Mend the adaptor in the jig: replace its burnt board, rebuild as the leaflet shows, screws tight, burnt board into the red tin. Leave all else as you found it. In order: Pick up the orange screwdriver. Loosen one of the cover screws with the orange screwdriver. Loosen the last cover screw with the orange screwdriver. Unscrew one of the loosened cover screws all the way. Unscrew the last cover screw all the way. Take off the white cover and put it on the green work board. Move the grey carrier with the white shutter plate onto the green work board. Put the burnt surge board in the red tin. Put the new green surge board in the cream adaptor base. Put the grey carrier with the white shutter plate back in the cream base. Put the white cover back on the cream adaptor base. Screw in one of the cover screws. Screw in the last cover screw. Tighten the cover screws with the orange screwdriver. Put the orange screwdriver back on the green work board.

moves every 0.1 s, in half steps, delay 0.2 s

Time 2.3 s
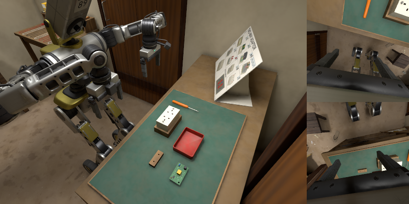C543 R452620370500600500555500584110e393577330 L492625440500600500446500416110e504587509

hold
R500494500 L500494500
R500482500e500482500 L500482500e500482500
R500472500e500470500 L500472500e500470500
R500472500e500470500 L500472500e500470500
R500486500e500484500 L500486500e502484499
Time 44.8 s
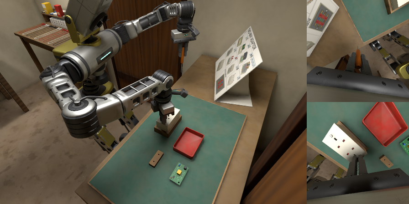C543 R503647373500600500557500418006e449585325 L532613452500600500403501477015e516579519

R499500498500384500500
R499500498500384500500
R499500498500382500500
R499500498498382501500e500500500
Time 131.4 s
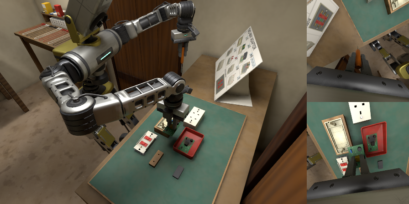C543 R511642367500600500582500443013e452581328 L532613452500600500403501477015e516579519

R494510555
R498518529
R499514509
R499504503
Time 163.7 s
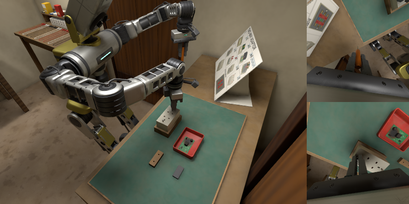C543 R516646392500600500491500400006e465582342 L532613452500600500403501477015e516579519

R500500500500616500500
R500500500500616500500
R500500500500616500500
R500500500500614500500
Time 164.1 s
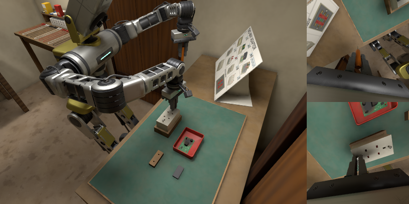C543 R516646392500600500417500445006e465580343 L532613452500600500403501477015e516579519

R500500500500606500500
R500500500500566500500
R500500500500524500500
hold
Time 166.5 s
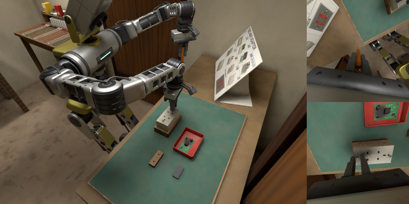C543 R516646392500600500476500403016e465583342 L532613452500600500403501477015e516579519

R500500500500384500500
R500500500500386500500e500502500
R500500500500386500500
R501500502500384500500
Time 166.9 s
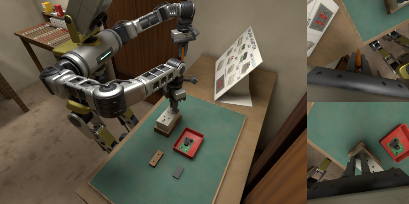C543 R516646392499600500560500420016e465584342 L532613452500600500403501477015e516579519

R500500500500384500500
R500502500500384500500
R500500500500384500500
R500500500500384500500
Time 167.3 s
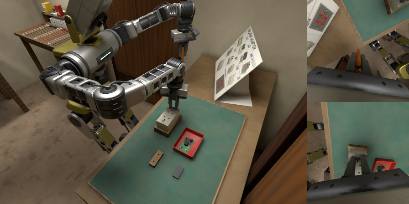C543 R516647392499600500600501496016e465586342 L532613452500600500403501477015e516579519

R500500500500384500500
R500500500500384500500
R500500500500386500500e500498500
R500500500500386500500
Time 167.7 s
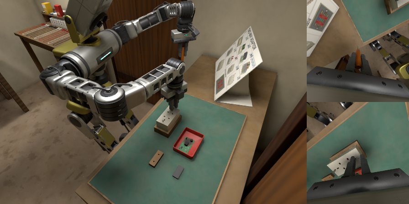C543 R516646392500600500566500575016e465588341 L532613452500600500403501477015e516579519

R500500500500384500500
R500500500500384500500
R500500500500410500500
R500500500500458500500
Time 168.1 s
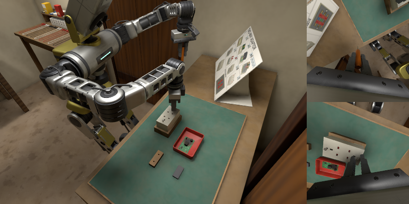C543 R516646392500600500483500599016e465588341 L532613452500600500403501477015e516579519

R500500500500490500500
hold
hold
R500500500500500500484
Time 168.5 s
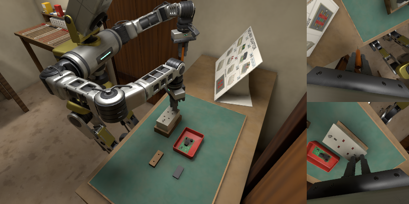C543 R516646392500600500465500594016e465589341 L532613452500600500403501477015e516579519

hold
hold
hold
R500500500500528500500
R500500500500574500500
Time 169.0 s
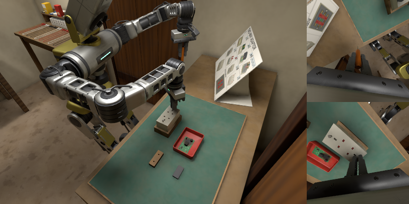C543 R516646392500600500465500594006e465589341 L532613452500600500403501477015e516579519

R500500500500604500500
R500500500500614500500
R500500500500616500500e501492502
R500500500500616500500
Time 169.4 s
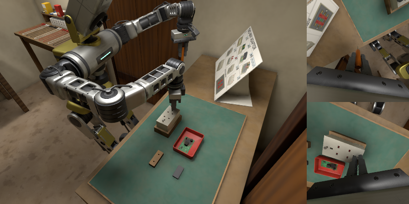C543 R516647392500600500523500597006e465588341 L532613452500600500403501477015e516579519

R500500500500616500500
R500500500500616500500
R500500500500616500500
R500500500500614500500e497490499
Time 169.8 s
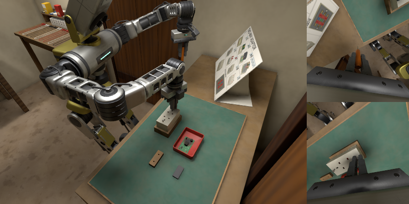C543 R516647392500600500590500543006e465587341 L532613452500600500403501477015e516579519

R500500500500614500500
R500500500500616500500
R500500500500616500500
R500500500500616500500
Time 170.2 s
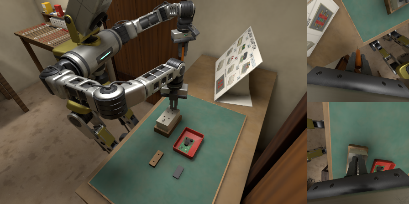C543 R516647392500600500591500458006e465585342 L532613452500600500403501477015e516579519

R500500500500616500500e498486501
R500500500500616500500
R500500500500616500500
R500500500500616500500
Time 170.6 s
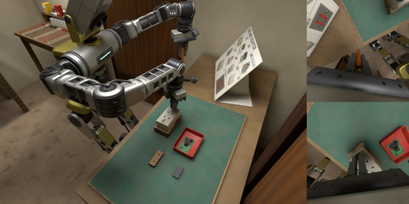C543 R516647392500600500524500403006e465583342 L532613452500600500403501477015e516579519

R500500500500614500500
R500500500500614500500
R500500500500616500500
R500500500500616500500e499484504
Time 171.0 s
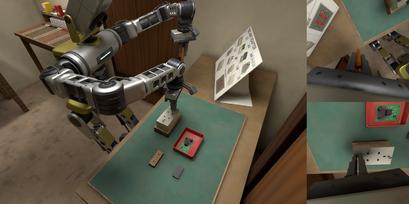C543 R516647392500600500440500420006e465582342 L532613452500600500403501477015e516579519

R500500500500616500500
R500500500500616500500
R500500500500588500500
R500500500500542500500
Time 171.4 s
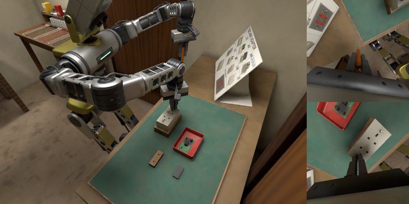C543 R516647392500600500400500496006e464579343 L532613452500600500403501477015e516579519

hold
hold
R500500500500500500510
hold
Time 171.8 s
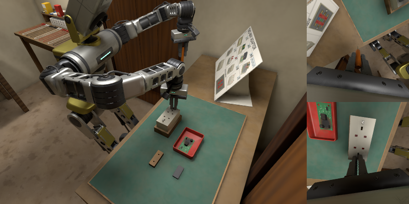C543 R516647392500600500403500526006e464578343 L532613452500600500403501477015e516579519

hold
hold
R500500500500490500500
R500500500500450500500
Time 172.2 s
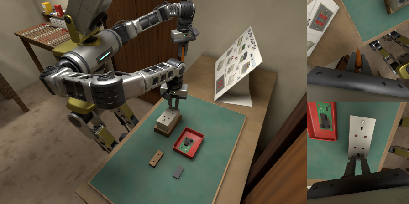C543 R516647392500600500403500526016e464578343 L532613452500600500403501477015e516579519

R500500500500408500500
R500500500500388500500
R500500500500384500500
R500500500500384500500
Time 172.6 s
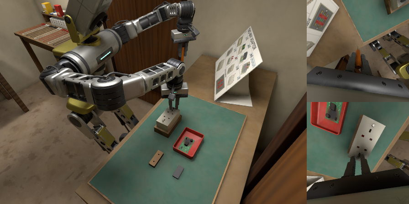C543 R516647392500600500402500478016e465580343 L532613452500600500403501477015e516579519

R500502500500386500500
R500500500500386500500
R499500498499384498500e499502498
R500500500499384498500
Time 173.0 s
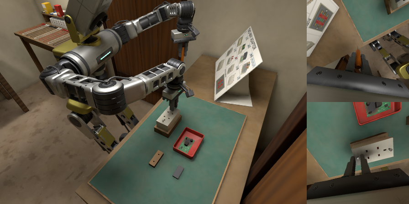C543 R516647392500600500455500411016e465583342 L532613452500600500403501477015e516579519

R500500500500384500500
R500500500500384500500
R500500500500384500500
R500500500500384500500
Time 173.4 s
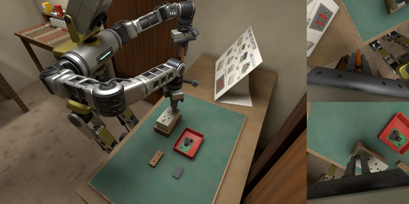C543 R516647392500600500542500409016e465584342 L532613452500600500403501477015e516579519

R500500500500386500500
R500500500500386500500
R500500500500384500500
R500500500500384500500
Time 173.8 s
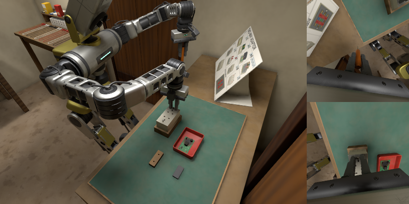C543 R516647392500600500597500474016e465586341 L532613452500600500403501477015e516579519

R500500500500384500500
R500500500500384500500e501496502
R500500500500386500500
R500500500500386500500
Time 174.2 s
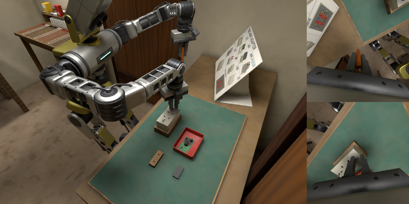C543 R516647392500600500581500559016e465587341 L532613452500600500403501477015e516579519

R500500500500384500500
R500500500500384500500
R500500500500392500500
R500500500500434500500
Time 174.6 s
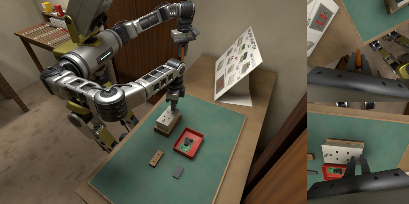C543 R516647392500600500505500600016e465589341 L532613452500600500403501477015e516579519

R500500500500478500500
hold
hold
R500500500500500500484
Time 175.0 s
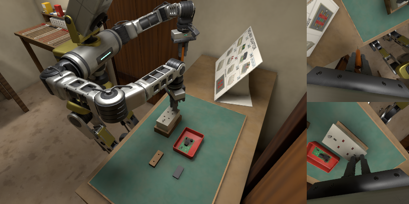C543 R516647392500600500465500594016e465589341 L532613452500600500403501477015e516579519

hold
hold
hold
R500500500500508500500
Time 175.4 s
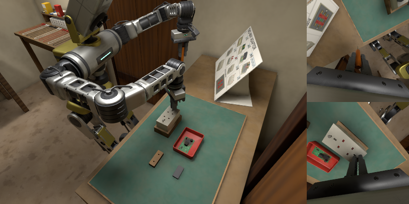C543 R516647392500600500465500594006e465589341 L532613452500600500403501477015e516579519

R500500500500550500500
R500500500500594500500
R500500500500612500500
R500500500500614500500
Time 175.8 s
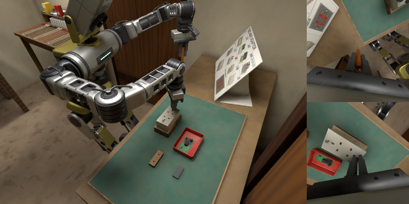C543 R516647392500600500502500600006e465589341 L532613452500600500403501477015e516579519

R500500500500614500500e501488502
R500500500500616500500
R500500500500616500500
R500500500500616500500
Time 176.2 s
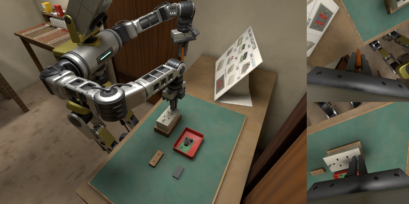C543 R516647392500600500579500562006e465587341 L532613452500600500403501477015e516579519

R500500500500616500500
R500500500500616500500
R500500500500616500500
R500500500500614500500
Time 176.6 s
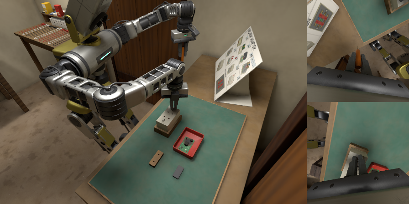C543 R516647392500600500598500478006e465586341 L532613452500600500403501477015e516579519

R500500500500614500500e498486501
R500500500500616500500
R500500500500616500500
R500500500500616500500
